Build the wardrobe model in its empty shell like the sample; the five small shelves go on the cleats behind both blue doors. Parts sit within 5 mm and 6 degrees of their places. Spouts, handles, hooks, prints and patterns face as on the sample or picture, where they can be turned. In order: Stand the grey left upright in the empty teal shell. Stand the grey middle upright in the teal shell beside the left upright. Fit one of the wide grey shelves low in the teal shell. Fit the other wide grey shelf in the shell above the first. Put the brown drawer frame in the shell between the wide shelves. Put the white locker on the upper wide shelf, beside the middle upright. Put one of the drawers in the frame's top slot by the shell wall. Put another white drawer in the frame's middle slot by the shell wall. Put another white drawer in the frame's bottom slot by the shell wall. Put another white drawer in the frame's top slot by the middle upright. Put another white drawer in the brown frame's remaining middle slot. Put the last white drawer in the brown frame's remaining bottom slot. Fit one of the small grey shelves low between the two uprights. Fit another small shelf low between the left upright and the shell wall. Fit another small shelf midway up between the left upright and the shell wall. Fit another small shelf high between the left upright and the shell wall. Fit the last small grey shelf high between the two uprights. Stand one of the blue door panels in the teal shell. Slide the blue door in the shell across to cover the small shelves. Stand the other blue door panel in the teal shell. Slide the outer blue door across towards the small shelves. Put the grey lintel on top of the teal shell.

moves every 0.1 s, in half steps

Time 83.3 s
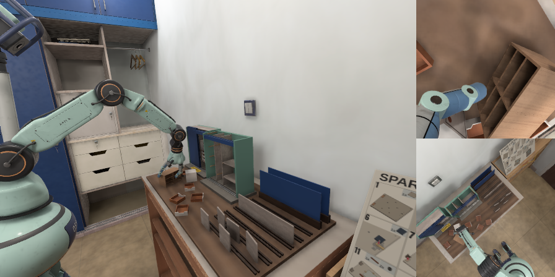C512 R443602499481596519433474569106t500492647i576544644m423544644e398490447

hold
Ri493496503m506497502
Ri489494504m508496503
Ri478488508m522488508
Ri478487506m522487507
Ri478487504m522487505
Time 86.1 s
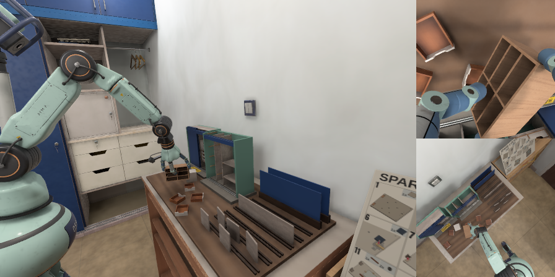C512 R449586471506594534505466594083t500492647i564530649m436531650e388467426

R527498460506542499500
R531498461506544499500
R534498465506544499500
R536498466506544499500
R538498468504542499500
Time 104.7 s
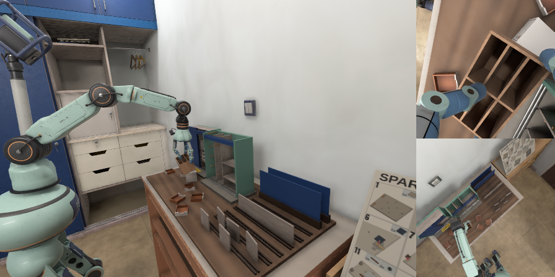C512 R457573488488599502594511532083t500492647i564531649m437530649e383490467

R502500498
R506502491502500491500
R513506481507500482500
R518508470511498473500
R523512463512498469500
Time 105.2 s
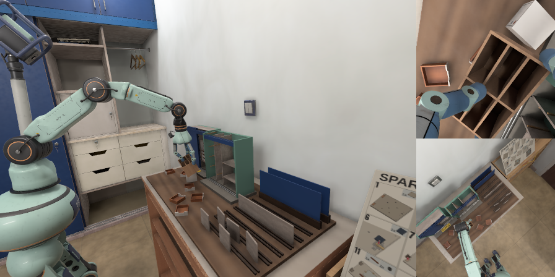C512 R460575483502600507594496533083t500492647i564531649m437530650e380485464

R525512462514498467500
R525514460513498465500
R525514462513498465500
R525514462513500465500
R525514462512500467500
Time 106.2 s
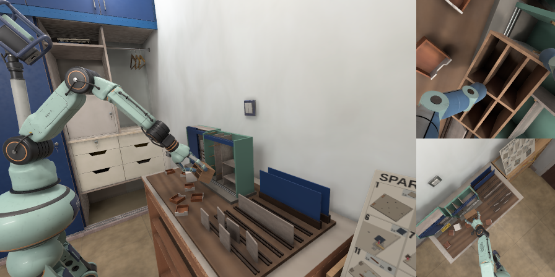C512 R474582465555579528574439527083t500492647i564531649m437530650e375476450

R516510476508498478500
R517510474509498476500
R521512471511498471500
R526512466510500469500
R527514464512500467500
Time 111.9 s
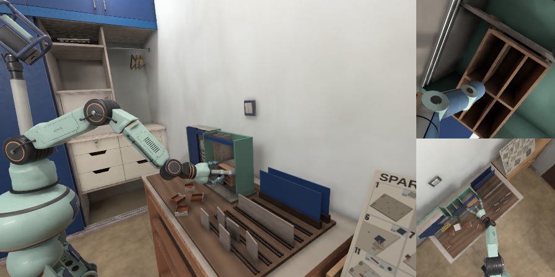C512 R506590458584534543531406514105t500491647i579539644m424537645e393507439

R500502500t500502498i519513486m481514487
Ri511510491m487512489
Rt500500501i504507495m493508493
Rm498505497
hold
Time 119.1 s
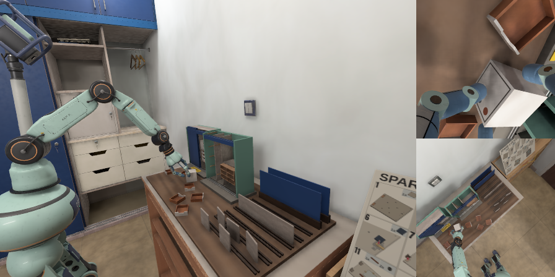C512 R453607510541591507589458516056t500493646i544525647m456525646e375486480

R500520500
hold
hold
R500500500500502500500
hold
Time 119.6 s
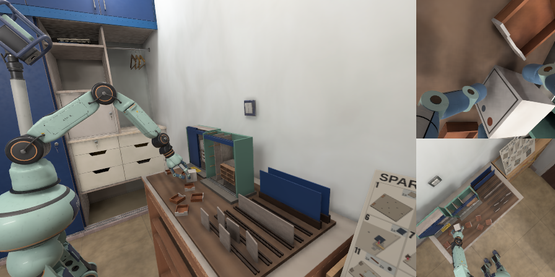C512 R453610510541591507589458516056t500493646i544525647m456525646e376488481

hold
Ri490495500m510495500
Ri486492501m514492501
Ri486492501m514492501
Ri486492500m514492500
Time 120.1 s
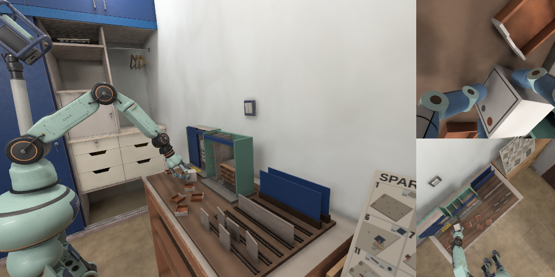C512 R453610510541591507589458515041t500493646i534519648m466519648e376488481

Ri485492499m515492499
Ri484492498m516493498
Ri484494498
Rm516495497
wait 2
R498496498
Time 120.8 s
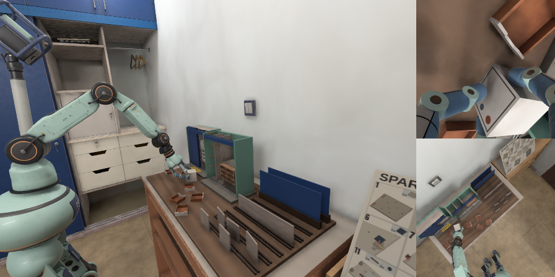C512 R453609510542591507589458515038t500493646i533516650m467516649e376488481

R498486498
R502468498
R505452495500498500500
R518446476500494500500
R531446453500492500500
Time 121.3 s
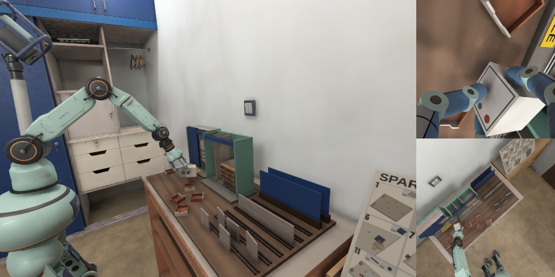C512 R455599506541591508589458518037t500493646i533514650m467514649e373482478

R542450434500488500500
R550452423500486500500
R555452418500484500500
R553454418500484500500
R553456418500484498500
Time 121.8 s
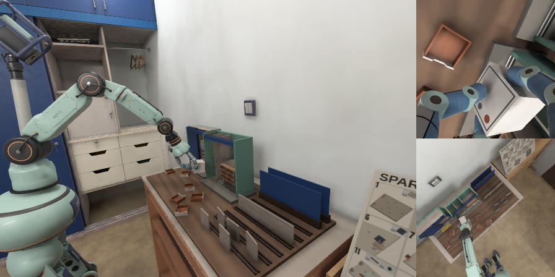C512 R468586485539591514586458529037t500493646i533514650m467514649e375479464

R553454418500484498500
R555454418498486498500
R553454418498486500500
R553454420500484500500
R553456426500486498500
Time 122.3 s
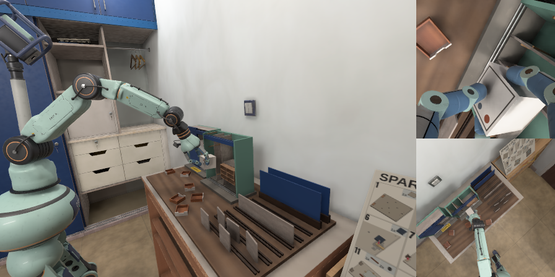C512 R483573464537591520581458542037t500493646i533514650m467514649e379482451

R551470449500490498500
R550482474500492500500
R540494496
R530502508
R514502509
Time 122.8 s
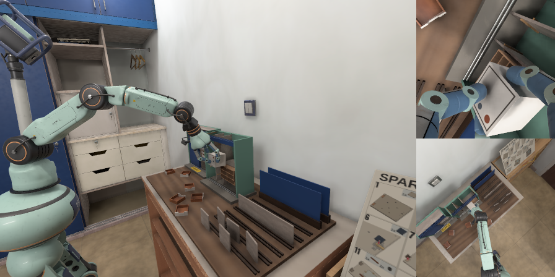C512 R493570459536591521579458546037t500493646i533514650m467514649e387492447

R505500503
hold
R500500500
R500500502502500498500
R505502503505500495500
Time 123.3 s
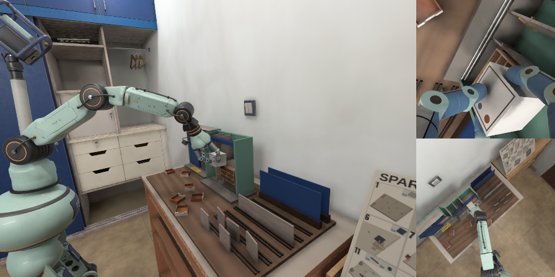C512 R494570460537590522578457545037t500493646i533514650m467514649e387493447

R509506506506500491500
R516508509506498491500
R523504512505498493500
R527502515
R528502517
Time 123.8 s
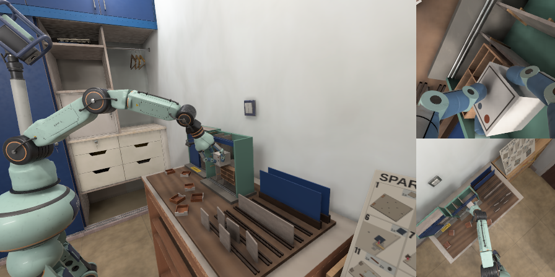C512 R500572463542587526575451544037t500493646i533514650m467514649e389496447

R526502517
R523502514
R516502509
R509504506
hold
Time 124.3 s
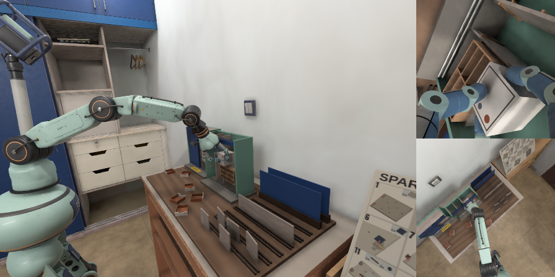C512 R504573466542587526575451544037t500493646i533514650m467514649e392505449

R502500500
hold
R500500500
Ri509505500m491505500
Ri516509499m484509499
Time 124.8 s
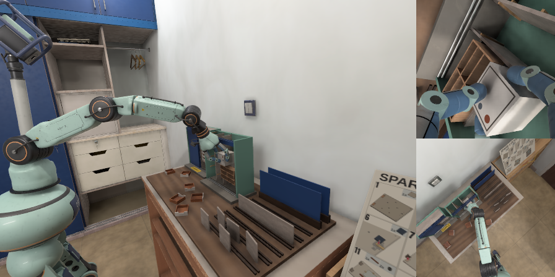C512 R504572466542587526575451544040t500493646i535515650m465516649e392505449

Ri517510499m483510499
Ri511508499m489508499
Ri499503499m501502499
Ri494500499m506500499
Ri493499498m507499498
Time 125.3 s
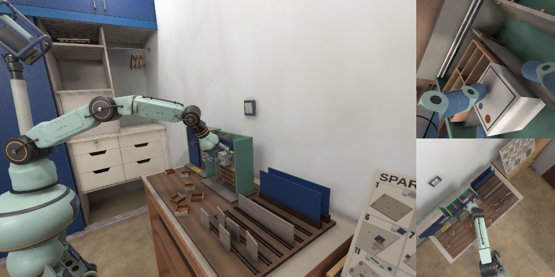C512 R504572466542587526575451544056t500493646i544524648m456524648e392505449

hold
hold
Rm501500500
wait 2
R491500494
R479500488
R473500485
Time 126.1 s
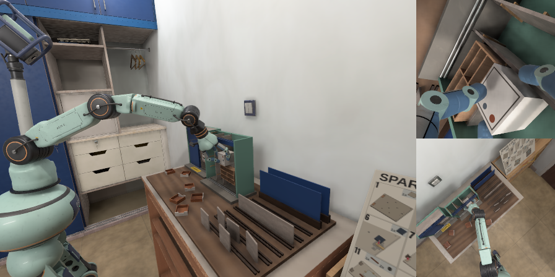C512 R502572465542587526575450544051t500493646i541523647m459523647e391501448

R471504487500498500500
R473510499500494500500
R476516513500490500500
R480518520498488500500
R480518522498488500500
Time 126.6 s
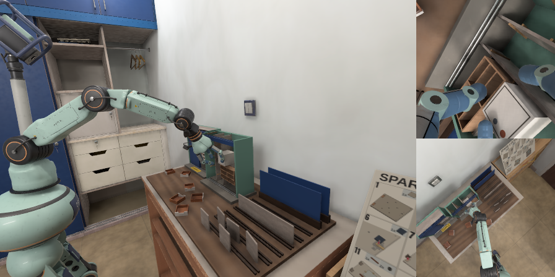C512 R495575466541587528572450549051t500493646i541523647m459523647e387494448

R484516522500488500500
R492514520500490500500
R506510519
R520502518
R526500517
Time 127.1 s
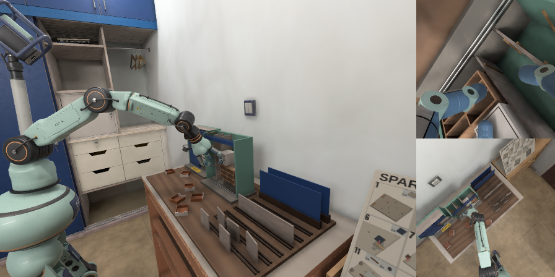C512 R495578471539587531568450554051t500493646i541523647m459523647e389497450

R525502513
R518502511
R511500506
R507498503
hold
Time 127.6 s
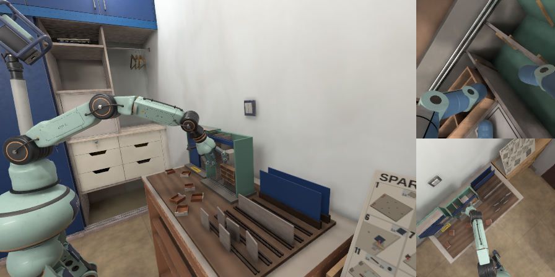C512 R499578474539587531568451554051t500493646i541523647m459523647e391502451

hold
hold
R489502494
R477502486500498500500
R465498480
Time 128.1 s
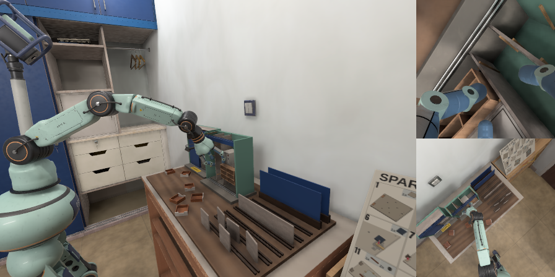C512 R496579472539587531568450554051t500493646i541523647m459523647e390499451

R456500474
R449500469
R447498468
R451498469
R458500474
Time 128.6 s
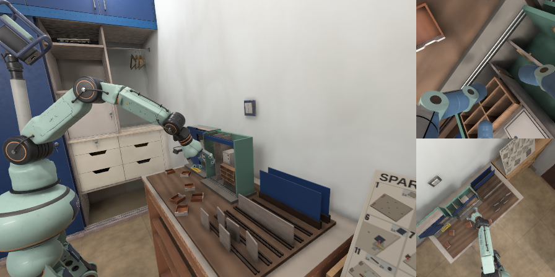C512 R483578464539587531568450554051t500493646i541523647m459523647e382486447

R476500484
hold
R500500500
hold
hold
B500497500
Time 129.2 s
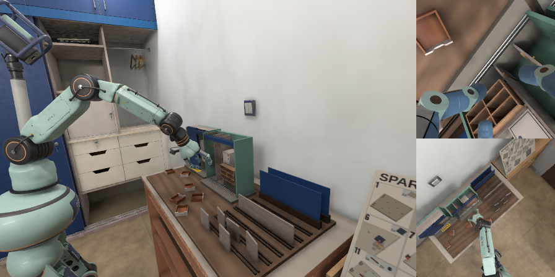C512 R481578463539587531568450554051t500493646i541523647m459523647e381483447

B500492500
B500487500
B500481500
B500477500
B501473500
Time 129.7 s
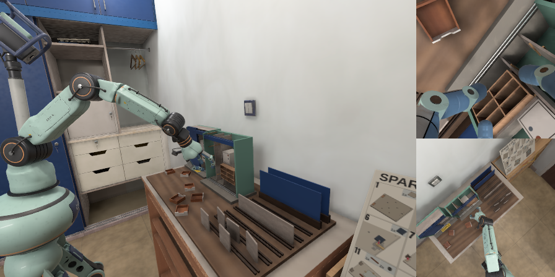C512 R485578456539587531568450554051t500493646i541523647m459523647e385483440

B501469500
B500466500
B500465500
B500464500
B501464500
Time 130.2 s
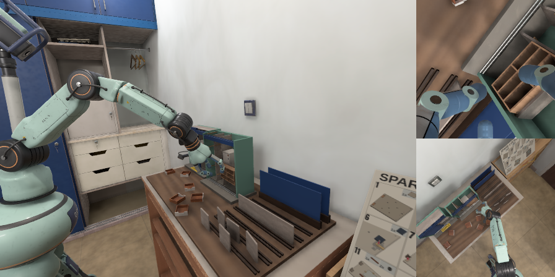C512 R494578440539587531568450554051t500493646i541523647m459523647e394483424

B501464499
B500466499
B500468500
B500471500
B500475500
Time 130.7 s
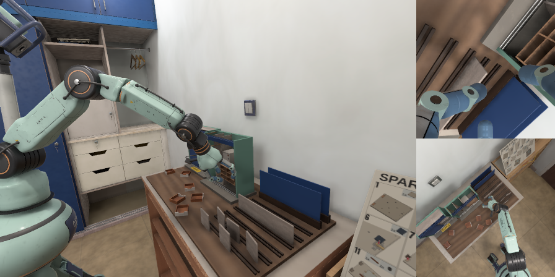C512 R504578425539587531568450554051t500493646i541523647m459523647e403483409

B500480500
B501485500
B501490500
hold
hold
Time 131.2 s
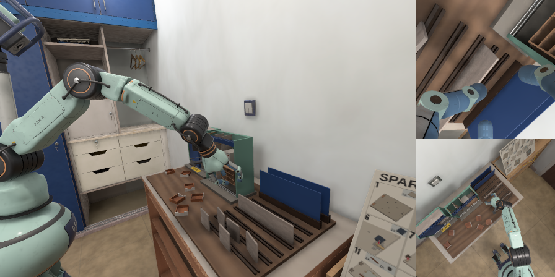C512 R508578418539587531568450554051t500493646i541523647m459523647e407483402

hold
hold
hold
R488506521500496500500
R475510546498490500500
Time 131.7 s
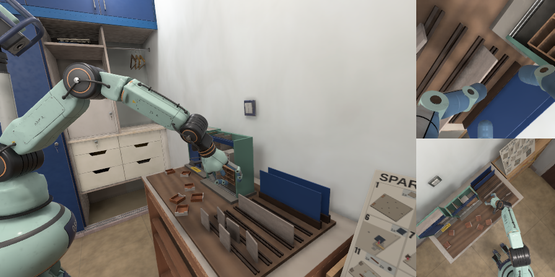C512 R506579420538587532567450555051t500493646i541523647m459523647e407483403

R463516569496486503500
R455520582496482503500
R451520589496482503500
R450520587496482503500
R449522590496480503500
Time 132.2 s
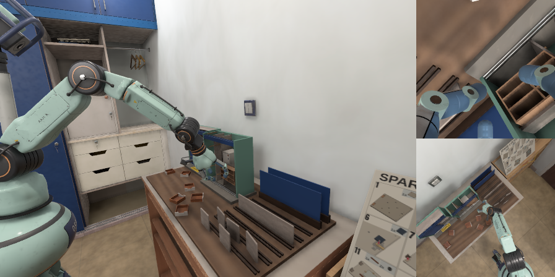C512 R494584442532589534559454566051t500493646i541523647m459523647e404480413

R450520587496480503500
R451520589496480503500
R452520587496482503500
R450522587496482503500
R449522590496482503500
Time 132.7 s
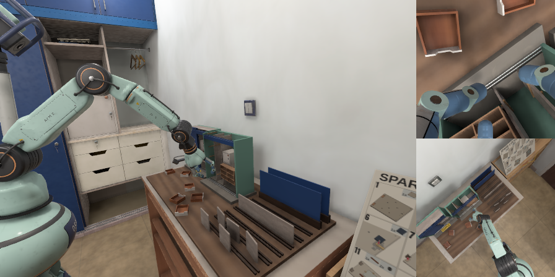C512 R481590466524591535547458577051t500493646i541523647m459523647e401480425

R451520589496482503500
R452520587496480503500
R451520589498480502500
R452520587498482502500
R451522589496482503500
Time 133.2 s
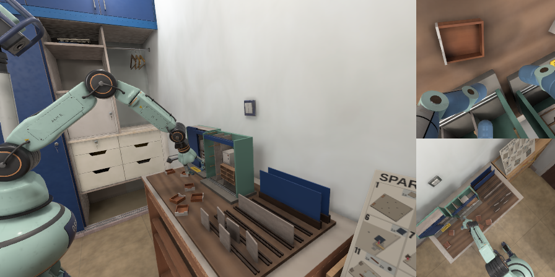C512 R467595490515592536534461586051t500493646i541523647m459523647e398483437

R451522589496482503500
R451522589496480503500
R452520585496482503500
R455522582498482502500
R458526576498484502500
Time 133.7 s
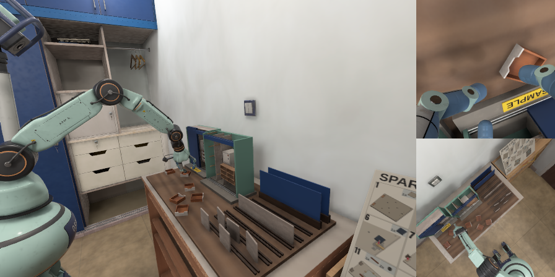C512 R454601513507594534519465592051t500493646i541523647m459523647e395490450

R471530551498490500500
R485528527500494500500
R494516511
R498506502
hold
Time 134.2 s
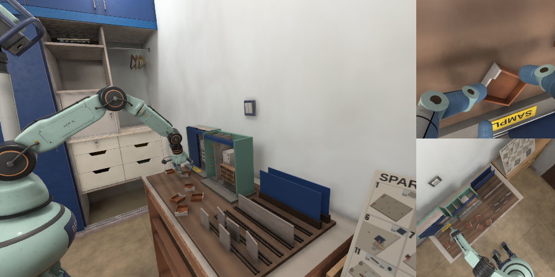C512 R450607521505594534514466593051t500493646i541523647m459523647e395495455

hold
Rt500513492i498499500m502499500
hold
Rt500511493
Rt500504497i499500500
hold
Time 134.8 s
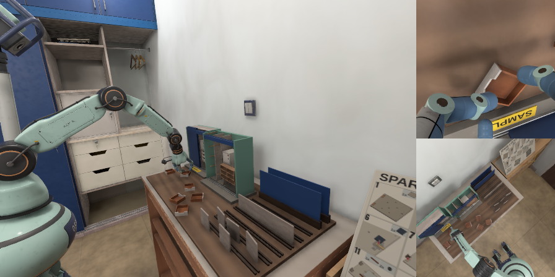C512 R450607521505594534514466593048t500506638i539522647m461522647e395495455

hold
Rt500501497
Rt500501498
Rt500501498
Rt500501498
Rt500501497
Rt500502497
R500502500
R500512500
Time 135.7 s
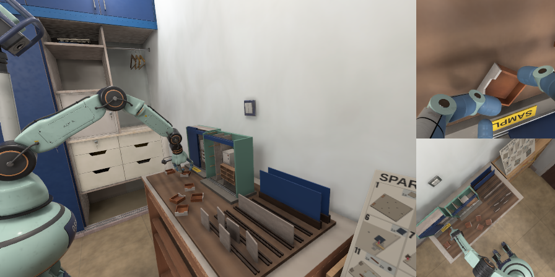C512 R450607521505594534514466593050t500509632i539523647m461522647e395495455

R500522498t500501498
R500528498t500500498
R500528498
R500522500500502500500t500500498
R500516500t500501498
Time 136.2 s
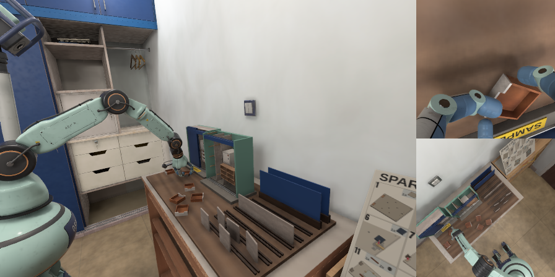C512 R450613521505594534515466593050t500509630i539523647m461522647e397498457

Rt500501498
R500504500
hold
hold
Ri492495500m510495500
Rt500500501i489494500m510494500
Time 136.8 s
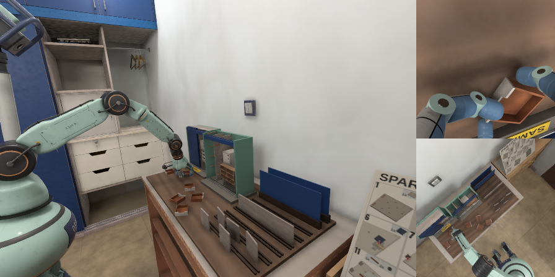C512 R450614521505594534515466593046t500510628i536521647m465520647e397499457

Rm510495500
Ri493496500m506497500
Rt500499502i489495499m509496499
Ri486494497m513495498
Rt500499502i485494496m515495496
Ri484496496m516496496
Rt500501498i483498496m517497496
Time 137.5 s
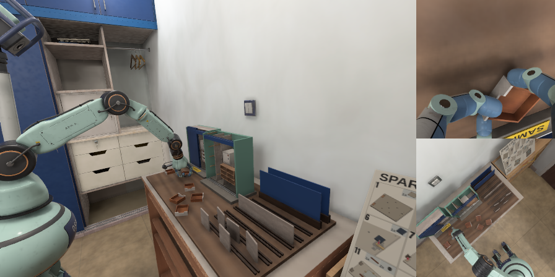C512 R450614521505594534515466593037t500510630i532516648m469516648e397499457

Ri482499496m518499496
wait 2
R500494500
R500484500
R502468500
R503456493500502500500
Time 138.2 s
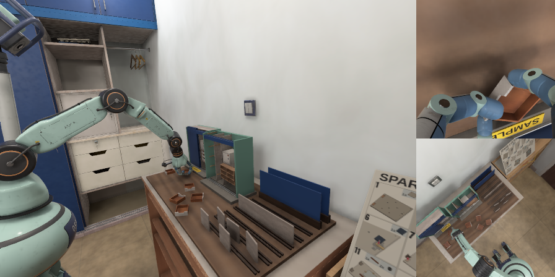C512 R450609520505594534515466593038t500510629i532517648m469517648e396497456

R513452475500510500500
R523458453498518500500
R535466432498526500500
R543470418500532500500
R543474412500534500500
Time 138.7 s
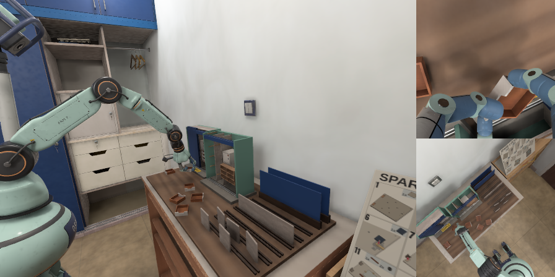C512 R458599504512594532535466587038t500510629i532517648m469517648e395487447

R545476409500536500500
R543476412500536500500
R543476412498534500500
R543476412498534500500
R546476413500534500500
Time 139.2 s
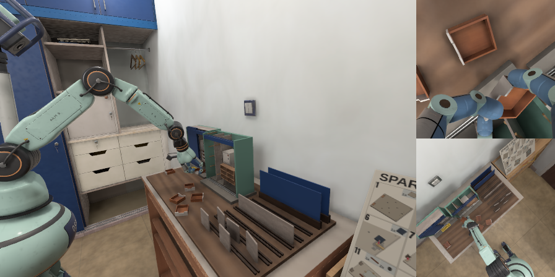C512 R470593479521594526562466571038t500510629i532517648m469517648e396480435

R545474411500536498500
R545476409498536498500
R545476411498536500500
R547474411500536500500
R546476413500534500500
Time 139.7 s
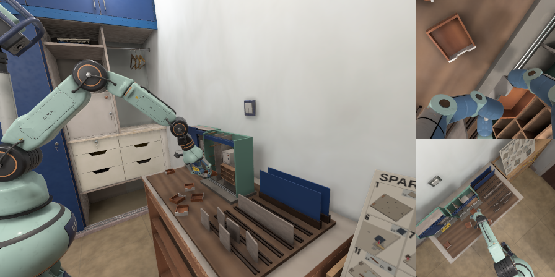C512 R483586455529594518582466547038t500510629i532517648m469517648e398476425

R545478420498532500500
R544486446498526498500
R542494473500516498500
R536502497500508500500
R530504508
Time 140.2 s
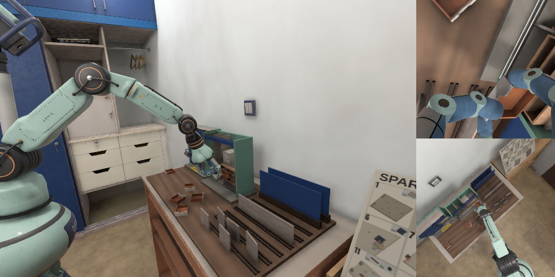C512 R494584445531594512589466532038t500510629i532517648m469517648e402479421

R516504509
R505500505500500498500
hold
hold
hold
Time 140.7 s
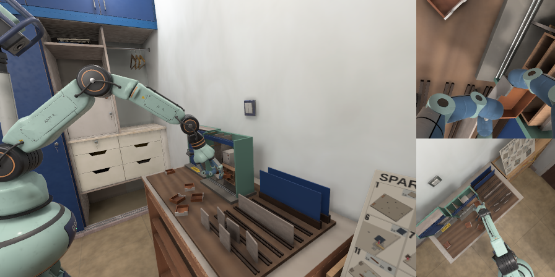C512 R495584446532594512588466532038t500510629i532517648m469517648e403481422

hold
hold
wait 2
R503504504504500491500
R505506505509500482500
R505504503509498482500
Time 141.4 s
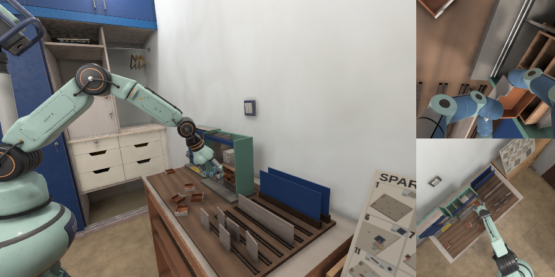C512 R496585447540591515585458531038t500510629i532517648m469517648e402480421

R507500503505498487500
R509500506
R507502507
R505500507
R505498505
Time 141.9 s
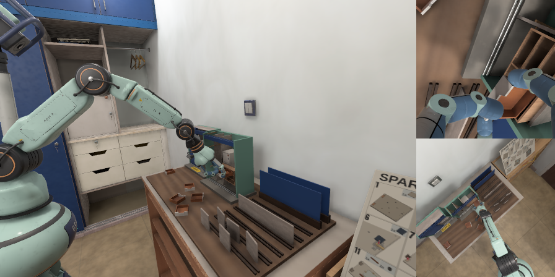C512 R498585449543589517583453531038t500510629i531517648m469517648e402480421

R509500504500496500500
R515500501500492500500
R518500498500488500500
R518500500500486500500
R519502502500488500500
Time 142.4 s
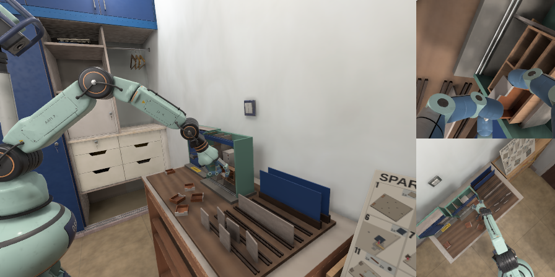C512 R502585449541589521580454538038t500510629i531517648m469517648e405483421

R521502504500492500500
R522502506
R518500509
R509500506
hold
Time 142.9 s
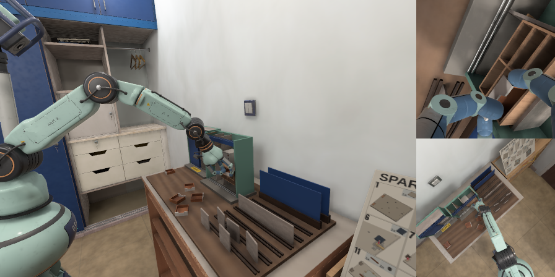C512 R507585451541589522579454540038t500510629i531517648m469517648e407487421

hold
hold
Rt500500499i511506500m489506500
hold
Ri512507500m488507500
Rt500500501i507504499m493504499
